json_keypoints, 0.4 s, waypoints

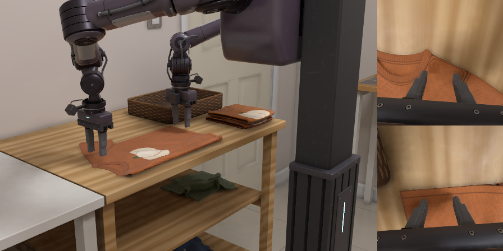R 524 -171 858, 0 0 -100, -100 0 0, 45. L 522 211 858, 0 0 -100, 100 0 0, 46. Base. Camera -588 1053 1341, 63 -72 -29, -75 -66 -1
{"right": {"points": [524.2, -171.2, 977.7, 556.6, -171.3, 857.6, 491.2, -171.4, 857.8]}, "left": {"points": [522.3, 211.4, 977.9, 555.3, 211.6, 857.9, 489.4, 211.4, 857.9]}, "base": [0.0, 0.0, 0.000]}

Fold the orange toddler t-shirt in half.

{"right": {"points": [527.4, -171.2, 955.3, 560.0, -171.3, 835.3, 494.6, -171.3, 835.3]}, "left": {"points": [526.0, 211.4, 954.7, 558.9, 211.6, 834.7, 493.0, 211.3, 834.7]}, "base": [-0.1, -0.1, 0.000]}
